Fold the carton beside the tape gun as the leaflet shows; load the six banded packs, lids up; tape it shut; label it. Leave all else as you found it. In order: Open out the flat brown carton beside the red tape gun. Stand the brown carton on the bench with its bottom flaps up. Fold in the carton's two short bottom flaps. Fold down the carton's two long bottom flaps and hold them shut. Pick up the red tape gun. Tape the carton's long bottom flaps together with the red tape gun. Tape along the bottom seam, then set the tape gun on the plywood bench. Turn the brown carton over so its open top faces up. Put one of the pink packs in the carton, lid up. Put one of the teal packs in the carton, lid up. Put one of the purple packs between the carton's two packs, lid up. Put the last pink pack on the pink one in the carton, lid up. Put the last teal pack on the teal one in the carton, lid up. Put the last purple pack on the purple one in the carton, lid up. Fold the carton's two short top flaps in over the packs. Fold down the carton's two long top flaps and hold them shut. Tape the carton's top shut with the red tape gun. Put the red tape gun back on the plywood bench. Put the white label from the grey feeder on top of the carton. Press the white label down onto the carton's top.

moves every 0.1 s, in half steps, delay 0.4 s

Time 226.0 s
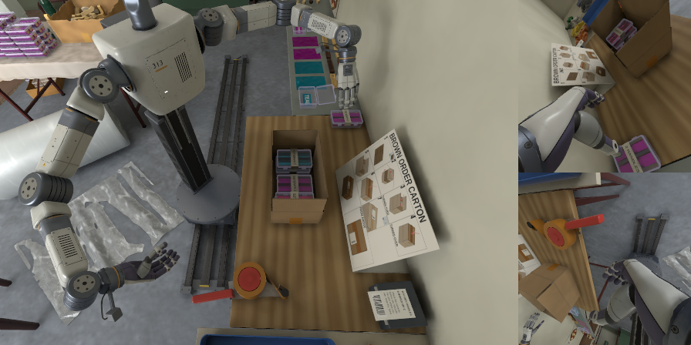C555 R423686308569502573508599490070t515504624i521589625m504589625r488590622l473589609e339648342 L578672461512599510505489599096t515509624i521398625m504397625r487398622l472399604e521621539

L547588559492500500500e508528477
L530558539496500499500
L512526517
L501502502499500498500
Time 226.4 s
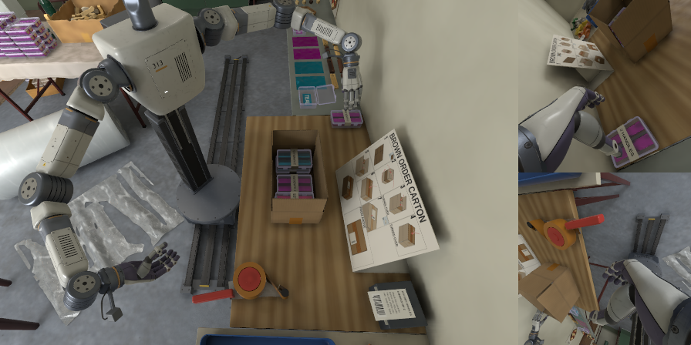C555 R423686308569502573507599490070t515504624i521589625m504589625r488590622l473589609e339648342 L588687474512599502504497600096t515509624i521398625m504397625r487398622l472399604e520624541

hold
hold
L521536500t500504499i500496499m500496500r500495500l500496498
L540572501500498500500
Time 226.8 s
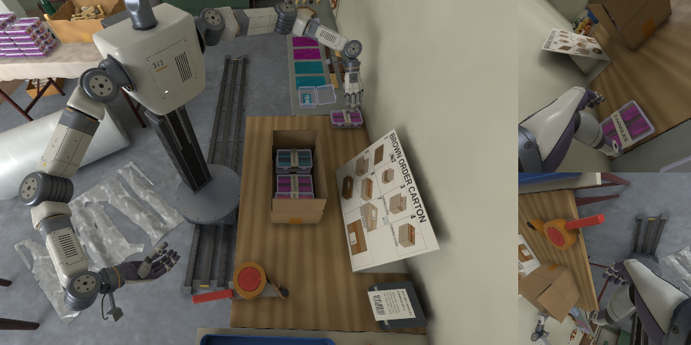C555 R423686308569502573507599490070t515504624i521589625m504589625r488590622l473589609e339648342 L594697481512599499504500600096t515509624i521398625m504397625r487398622l472399604e521628538

L535590500
L519580501
L504564501
L498552501
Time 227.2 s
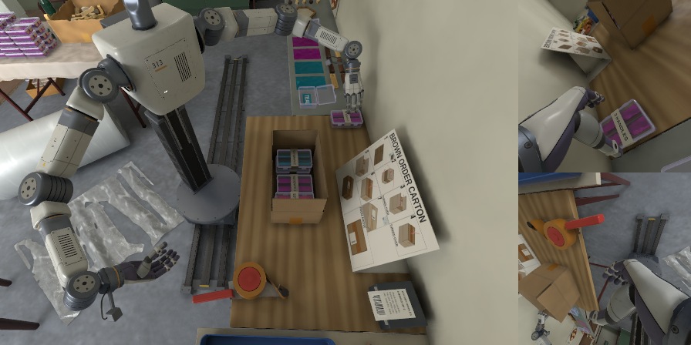C555 R423685308569502573508599490070t515504624i521589625m504589625r488590622l473589609e339648342 L597703481512599499504501600096t515511623i521396625m504395625r487394622l472397603e523632532

L500532500
hold
hold
hold
